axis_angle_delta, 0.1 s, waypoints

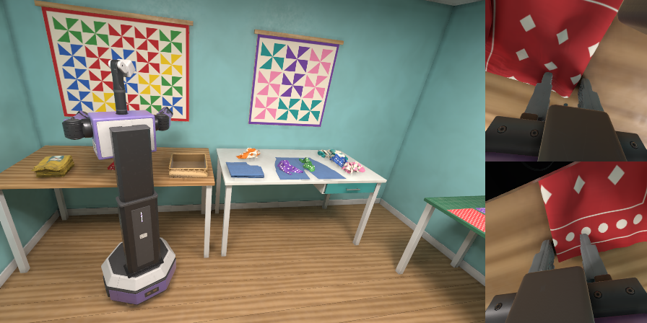R 475 -148 15, 5 8 -100, 57 82 9, 40. L 367 -72 16, 4 8 -100, -41 -91 -9, 40. Base. Camera -1482 330 881, 70 -60 -39, -62 -78 9

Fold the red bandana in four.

right position: 0.0 0.1 -0.4
left position: 0.1 0.1 -0.4; rotation: -0.21 -0.06 0.98 0.2
base: 0.0 0.0 0.0
